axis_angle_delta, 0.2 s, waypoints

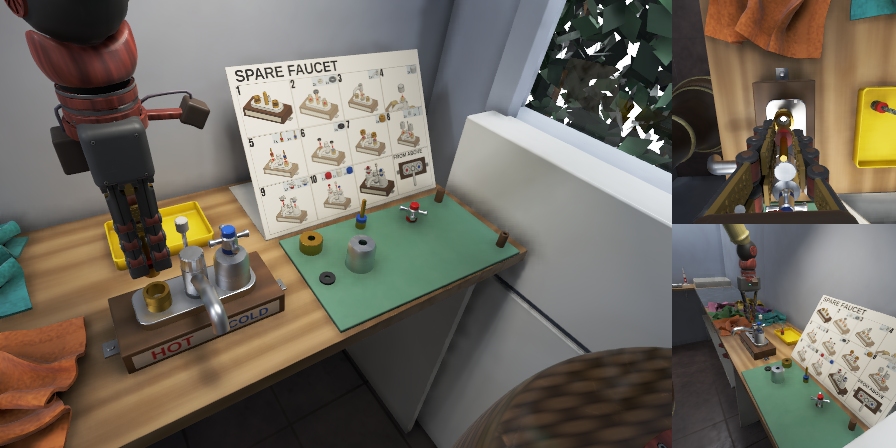R 442 384 1007, 0 -1 -100, 93 36 0, 18. Camera 57 256 1350, 76 -20 -62, -19 -98 9

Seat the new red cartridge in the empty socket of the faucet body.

position: 0.0 0.1 -2.2; rotation: 0.92 -0.39 0.05 0.4; gripper: 1.2
